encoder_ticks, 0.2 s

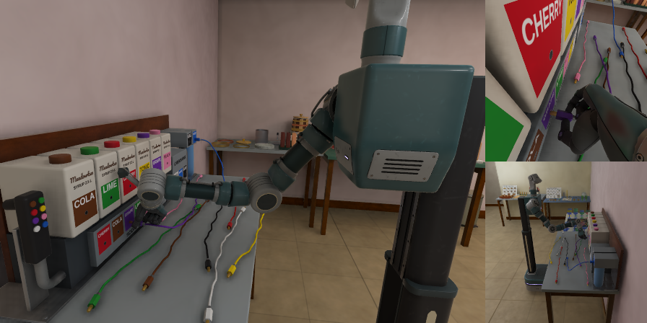R joints 35 4 -24 70 -21 -92 123, 668 -165 874, 47 8 -88, -9 -99 -14, 3, tips 17 34 106, 18 59 107, 6 45 62, -10 43 56, -22 42 51. Torso joints 781. Base. Camera 260 577 1290, 10 -97 -23, -99 -11 3
2448,2098,1773,2841,1814,1001,3448,3,17,34,106,18,59,107,6,45,62,-10,43,56,-22,42,51,781,0,0,2048

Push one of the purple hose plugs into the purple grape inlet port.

2448,2097,1773,2842,1807,1014,3461,0,19,54,94,22,42,97,6,44,63,-10,43,56,-22,42,51,781,0,0,2048
